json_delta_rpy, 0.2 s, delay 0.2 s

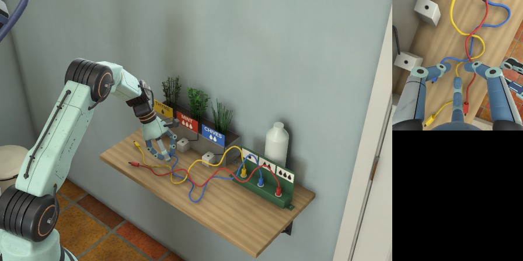R 499 284 55, 24 -33 -91, -95 -27 -15, 31, tips 0 -24 146, 20 12 146, -20 12 147. Base. Camera -115 -1028 1290, 38 69 -62, 87 -49 0

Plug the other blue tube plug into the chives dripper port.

{"arm": {"position": {"x": 7.8, "y": 8.6, "z": -0.5}, "rotation": {"roll": 6.2, "pitch": 2.7, "yaw": -2.0}}}
